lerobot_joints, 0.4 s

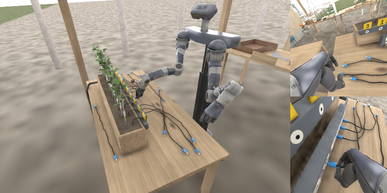R joints -45 61 75 48 -80 -68 110, 625 -89 44, 36 27 -89, -11 -94 -33, 0, tips 18 37 105, 19 54 106, 6 43 70, -10 40 62, -21 39 57. L joints 56 44 6 84 32 -104 -21, 422 543 220, 11 -28 -95, -94 -34 0, 16, tips 17 -25 107, 17 -68 107, 7 -44 74, -10 -40 66, -21 -39 59. Torso joints 687. Base. Camera 990 1062 854, -30 -78 -55, -92 39 -5
{"right_j1.pos": -44.9, "right_j2.pos": 61.1, "right_j3.pos": 74.8, "right_j4.pos": 48.1, "right_j5.pos": -79.9, "right_j6.pos": -68.3, "right_j7.pos": 110.0, "right_grip.pos": 0, "right_thumb_x.pos": 17.7, "right_thumb_y.pos": 37.4, "right_thumb_z.pos": 104.9, "right_index_x.pos": 19.1, "right_index_y.pos": 53.5, "right_index_z.pos": 106.3, "right_middle_x.pos": 6.4, "right_middle_y.pos": 43.3, "right_middle_z.pos": 70.2, "right_ring_x.pos": -9.6, "right_ring_y.pos": 40.2, "right_ring_z.pos": 62.1, "right_little_x.pos": -20.8, "right_little_y.pos": 39.4, "right_little_z.pos": 56.5, "left_j1.pos": 56.3, "left_j2.pos": 43.6, "left_j3.pos": 5.8, "left_j4.pos": 84.0, "left_j5.pos": 32.4, "left_j6.pos": -104.0, "left_j7.pos": -20.9, "left_grip.pos": 16, "left_thumb_x.pos": 17.0, "left_thumb_y.pos": -25.4, "left_thumb_z.pos": 106.6, "left_index_x.pos": 17.3, "left_index_y.pos": -68.1, "left_index_z.pos": 107.4, "left_middle_x.pos": 6.7, "left_middle_y.pos": -43.9, "left_middle_z.pos": 74.0, "left_ring_x.pos": -9.6, "left_ring_y.pos": -40.5, "left_ring_z.pos": 65.7, "left_little_x.pos": -21.5, "left_little_y.pos": -39.3, "left_little_z.pos": 59.3, "t1.pos": 686.5, "forward.pos": 0.0, "left.pos": 0.0, "turn_left.pos": 0.0}

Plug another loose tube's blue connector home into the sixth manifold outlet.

{"right_j1.pos": -41.2, "right_j2.pos": 62.9, "right_j3.pos": 73.0, "right_j4.pos": 42.5, "right_j5.pos": -81.3, "right_j6.pos": -68.5, "right_j7.pos": 112.2, "right_grip.pos": 1, "right_thumb_x.pos": 18.1, "right_thumb_y.pos": 39.9, "right_thumb_z.pos": 104.7, "right_index_x.pos": 20.0, "right_index_y.pos": 49.2, "right_index_z.pos": 104.8, "right_middle_x.pos": 6.5, "right_middle_y.pos": 43.3, "right_middle_z.pos": 65.3, "right_ring_x.pos": -9.5, "right_ring_y.pos": 40.2, "right_ring_z.pos": 58.0, "right_little_x.pos": -20.8, "right_little_y.pos": 39.8, "right_little_z.pos": 53.9, "left_j1.pos": 56.1, "left_j2.pos": 43.7, "left_j3.pos": 5.7, "left_j4.pos": 83.6, "left_j5.pos": 32.2, "left_j6.pos": -103.7, "left_j7.pos": -20.8, "left_grip.pos": 16, "left_thumb_x.pos": 17.2, "left_thumb_y.pos": -25.8, "left_thumb_z.pos": 106.7, "left_index_x.pos": 17.4, "left_index_y.pos": -68.2, "left_index_z.pos": 107.3, "left_middle_x.pos": 6.7, "left_middle_y.pos": -43.9, "left_middle_z.pos": 74.1, "left_ring_x.pos": -9.7, "left_ring_y.pos": -40.7, "left_ring_z.pos": 64.9, "left_little_x.pos": -21.3, "left_little_y.pos": -39.5, "left_little_z.pos": 59.3, "t1.pos": 686.5, "forward.pos": -0.2, "left.pos": 0.0, "turn_left.pos": 0.0}
